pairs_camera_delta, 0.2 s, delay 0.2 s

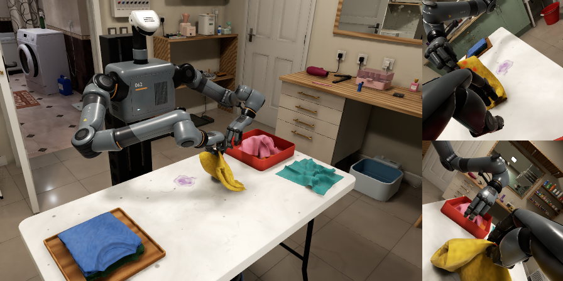R 25 48 1232, 26 71 66, 67 -62 40, 0, tips 18 44 121, 25 58 125, 6 56 124, -14 43 56. L 97 15 1418, -10 92 37, 66 -22 72, 29, tips 17 -24 124, 26 -70 125, 6 -70 125, -13 -40 67. Base. Camera 735, 4 -90 -43

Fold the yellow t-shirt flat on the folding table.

R: position x=-2 y=-27 z=-17 rotation rx=-0.1 ry=+2.6 rz=+1.7 grip=+1 thumb thumb_x=+2 thumb_y=+18 thumb_z=-8 index index_x=-1 index_y=-14 index_z=-5 middle middle_x=+0 middle_y=-10 middle_z=-5 ring ring_x=+0 ring_y=+0 ring_z=+0 | L: position x=+0 y=+0 z=+0 grip=+1 thumb thumb_x=+0 thumb_y=+0 thumb_z=+0 index index_x=+0 index_y=+0 index_z=+0 middle middle_x=+0 middle_y=+0 middle_z=+0 ring ring_x=+0 ring_y=+0 ring_z=+0
